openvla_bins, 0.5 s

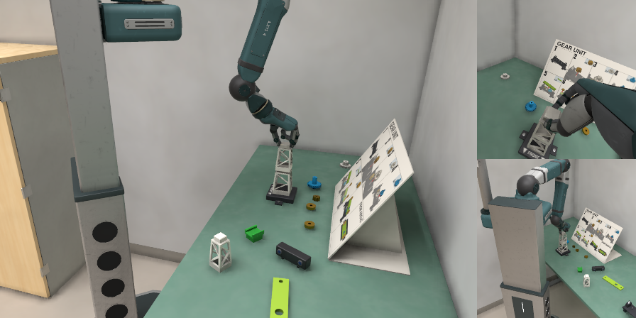R 147 -49 1173, 11 71 70, 95 13 -28, 13, tips 15 28 124, 16 67 126, 6 44 63. Base. Camera 1355, 2 -92 -39

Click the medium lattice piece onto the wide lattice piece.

128 136 130 128 128 128 0 128 128 128 128 128 128 128 128 128 128 128 128
